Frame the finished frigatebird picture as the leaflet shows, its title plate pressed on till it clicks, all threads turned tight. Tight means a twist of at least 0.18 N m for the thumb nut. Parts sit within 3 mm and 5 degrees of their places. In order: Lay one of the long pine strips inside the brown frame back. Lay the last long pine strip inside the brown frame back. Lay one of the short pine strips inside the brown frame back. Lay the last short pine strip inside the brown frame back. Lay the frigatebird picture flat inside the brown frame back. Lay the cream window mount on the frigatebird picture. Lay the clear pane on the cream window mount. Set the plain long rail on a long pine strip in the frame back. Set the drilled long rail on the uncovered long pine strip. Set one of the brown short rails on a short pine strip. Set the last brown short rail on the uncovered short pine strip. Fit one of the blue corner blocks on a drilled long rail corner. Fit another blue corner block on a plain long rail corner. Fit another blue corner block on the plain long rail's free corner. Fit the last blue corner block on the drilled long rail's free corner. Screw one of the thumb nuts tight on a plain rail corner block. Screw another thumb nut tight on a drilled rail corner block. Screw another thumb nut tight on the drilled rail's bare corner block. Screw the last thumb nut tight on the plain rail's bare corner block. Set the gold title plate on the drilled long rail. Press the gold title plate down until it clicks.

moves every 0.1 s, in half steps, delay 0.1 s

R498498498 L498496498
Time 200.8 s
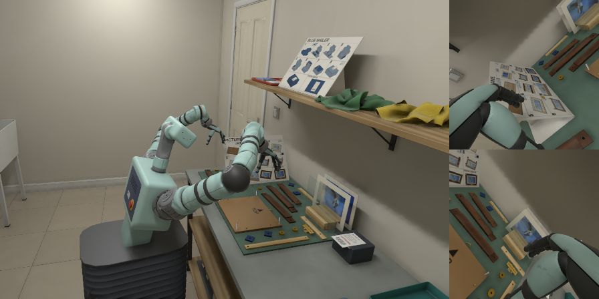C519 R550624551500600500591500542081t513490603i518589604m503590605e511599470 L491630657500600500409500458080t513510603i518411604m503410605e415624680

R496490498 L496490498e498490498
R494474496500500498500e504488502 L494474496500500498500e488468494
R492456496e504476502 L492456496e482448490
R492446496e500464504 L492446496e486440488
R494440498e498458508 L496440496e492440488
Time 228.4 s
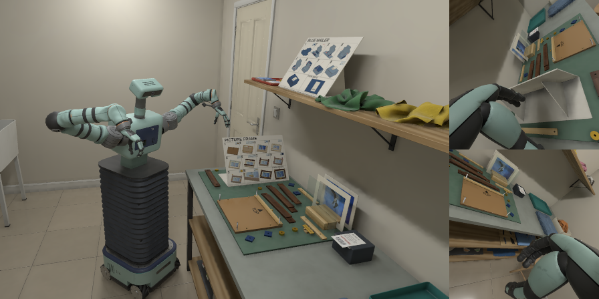C519 R401620572500600500586500450033t513517605i520562605m506562605e308591586 L497620724500600500417500556080t513510603i520411604m506410605e446595802

hold
R498498500
hold
hold
L516518504500506500500t500497501i500506501m500503500
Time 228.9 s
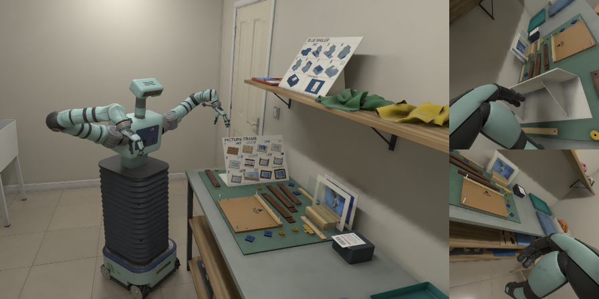C519 R402620572500600500586500450033t513517605i520562605m506562605e308591586 L498620724500600500417500556080t513510603i520411604m506410605e446595802

L534540506500514500500t500492501i500512501m500509500
L550558507500520500500t500489501i500514501m500512500
L560568509500524500500t500488500i500512500m500512500
L564572509500524498500t500489500i500511500m500512500
L564574509498524498500t500489500i500511500m500512500
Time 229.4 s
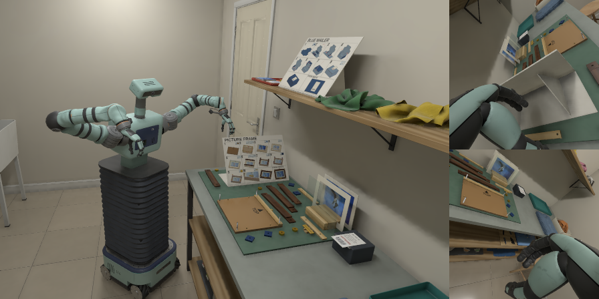C519 R402620572500600500586500450033t513517605i520562605m506562605e308591586 L512636726499600501429499571057t513497604i520429605m505425605e450597800

L564574509498526500500t500487500i500504500m500512500
L564574509500526498500t500495500i500505500m500505500
L564574507500524498500t500496500m500505500
L564574507500524498500t500497500
L564574509500524498500t500488498i500505499m500506498
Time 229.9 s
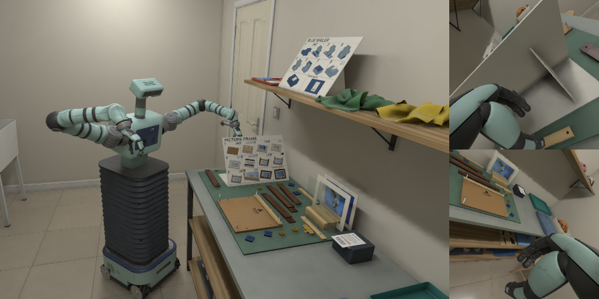C519 R402620572500600500586500450033t513517605i520562605m506562605e308591586 L530657728499600500448499585037t513487605i520436606m505436605e462605793

L564574507500524498500t500499500i500501500m500501500
L564574507500526498500t499500500
L562570507500524500500t500503501
L550556505500520500500
L536540503500514498500
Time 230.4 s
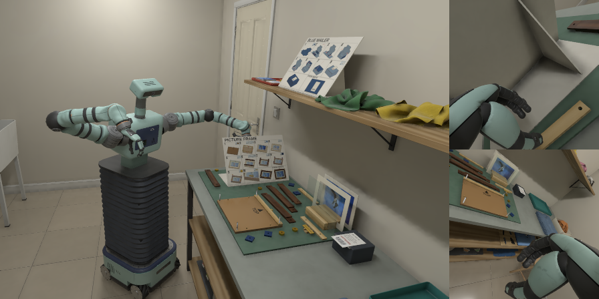C519 R402620572500600500586500450033t513517605i520562605m506562605e308591586 L547677730499600500468500595033t513484605i520438606m505438605e476621780

L516520502
L502502500500502498500
hold
hold
hold
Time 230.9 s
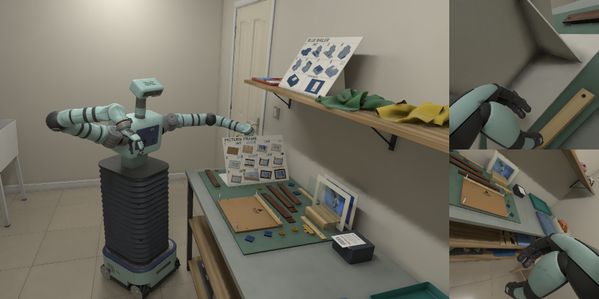C519 R401620572500600500586500450033t513517605i520562605m506562605e308591586 L549680730500600500471500596033t513484605i520438606m505438605e477624777

hold
hold
hold
hold
L498516498
L498536496
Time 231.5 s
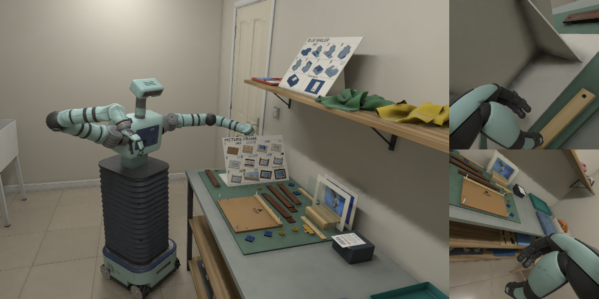C519 R402620572500600500586500450033t513517605i520562605m506562605e308591586 L549681730500600500471500596033t513484605i520438606m505438605e478625776

L500534496
L498526498500498500500
L498522498
L498520500
L496520502
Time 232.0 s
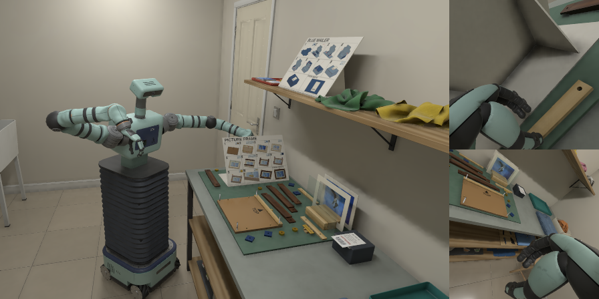C519 R402620572500600500586500450033t513517605i520562605m506562605e308591586 L550690729500600500470500596033t513484605i520438606m505438605e478630775

L496522502
L498522500
L498520500
L498510500
L498500500
